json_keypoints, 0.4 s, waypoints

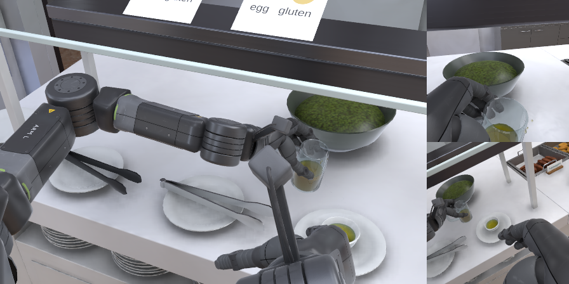R 387 -18 302, -20 75 -63, 98 11 -18, 96, tips 15 -12 123, 21 106 124, 4 106 125, -13 107 122, -28 104 102. L 626 311 120, 60 -22 -77, -59 -77 -24, 49, tips 17 -12 124, 21 -76 125, 3 -75 126, -12 -69 121, -27 -76 109. Camera 217 -358 721, 25 77 -58, 94 -33 -5
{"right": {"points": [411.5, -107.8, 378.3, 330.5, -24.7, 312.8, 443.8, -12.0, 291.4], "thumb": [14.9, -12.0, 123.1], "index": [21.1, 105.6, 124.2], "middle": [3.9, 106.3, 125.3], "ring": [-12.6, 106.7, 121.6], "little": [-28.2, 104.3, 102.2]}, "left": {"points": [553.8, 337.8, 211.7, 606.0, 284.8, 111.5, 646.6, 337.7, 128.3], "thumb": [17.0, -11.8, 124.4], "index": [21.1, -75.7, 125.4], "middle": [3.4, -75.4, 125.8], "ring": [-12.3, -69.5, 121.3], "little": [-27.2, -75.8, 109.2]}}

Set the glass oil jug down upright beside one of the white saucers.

{"right": {"points": [411.3, -107.7, 378.1, 330.4, -24.6, 312.5, 443.7, -11.9, 291.3]}, "left": {"points": [554.6, 376.4, 166.9, 615.8, 312.3, 81.7, 646.7, 356.3, 88.0], "thumb": [17.1, -42.0, 118.5], "index": [20.2, -59.2, 122.5], "middle": [3.8, -65.0, 122.9], "ring": [-11.9, -66.2, 120.6], "little": [-27.0, -76.5, 109.2]}}
